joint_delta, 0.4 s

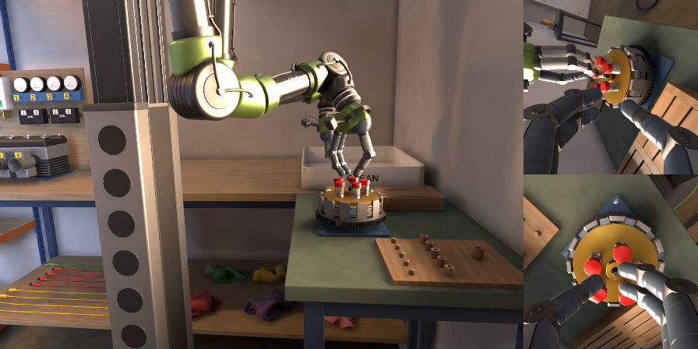R joints -48 0 103 -40 -97 -101, 388 17 991, -1 0 -100, -79 62 1, 16, tips 0 -16 145, 12 16 146, -12 16 146. L joints 23 -13 110 20 -108 -97, 361 174 1016, 9 -87 -48, -20 46 -87, 20, tips 0 19 146, 12 -18 146, -12 -18 147. Torso joints 810. Base. Camera 296 -873 1167, -13 97 -20, 99 12 -3

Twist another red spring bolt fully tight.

R551498497603730199505t500498500i500502500m500501500 L500499501500500500501t500500500i500500500m500500500 B500500500
